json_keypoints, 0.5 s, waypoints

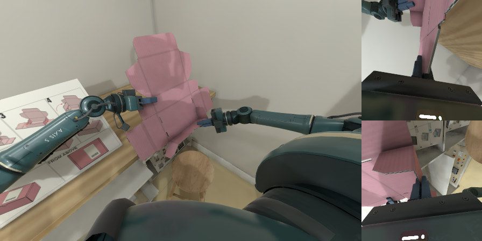R 468 -313 815, 54 72 -44, -47 -18 -87, 3. L 540 -114 974, 26 -93 -28, 87 35 -35, 2. Base. Head -25 42. Camera 105 -35 1242, 67 -31 -67, -42 -91 0
{"right": {"points": [403.6, -399.2, 868.0, 473.5, -311.0, 824.9, 463.1, -315.1, 805.4]}, "left": {"points": [508.8, -2.5, 1007.0, 549.3, -109.7, 969.9, 529.8, -117.5, 977.6]}, "base": [0.0, 0.0, 0.000], "head": [-0.437, 0.732]}

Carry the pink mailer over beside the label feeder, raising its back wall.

{"right": {"points": [364.4, -384.9, 955.1, 418.2, -309.2, 878.5, 403.2, -313.7, 866.1]}, "left": {"points": [499.1, -0.5, 1016.4, 533.0, -110.1, 979.7, 514.3, -115.6, 984.2]}, "base": [0.2, 0.1, 0.000]}
